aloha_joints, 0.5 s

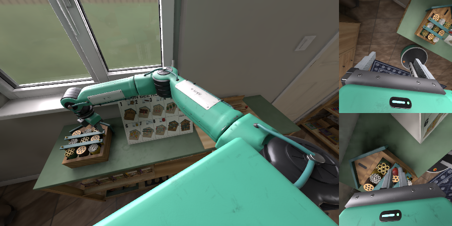R joints 87 -2 -97 70 -90 83 -50, 604 131 149, 0 0 -100, -84 -54 0, 17. L joints -12 119 22 97 119 -94 17, 491 507 443, 0 0 -100, 0 -100 0, 110. Torso joints 645. Base. Head -28 48. Camera 125 -35 655, 59 -32 -74, -48 -88 0
[-0.206, 2.078, 0.386, 1.701, 2.081, -1.639, 0.300, 1.00, 1.525, -0.039, -1.687, 1.219, -1.580, 1.446, -0.877, 0.15, 0.645, 0.000, 0.000, 0.000, -0.497, 0.835]

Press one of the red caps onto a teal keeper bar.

[-0.207, 2.078, 0.386, 1.700, 2.081, -1.639, 0.300, 1.00, 1.525, -0.034, -1.687, 1.223, -1.580, 1.446, -0.879, 0.00, 0.645, 0.000, 0.000, 0.000, -0.496, 0.835]
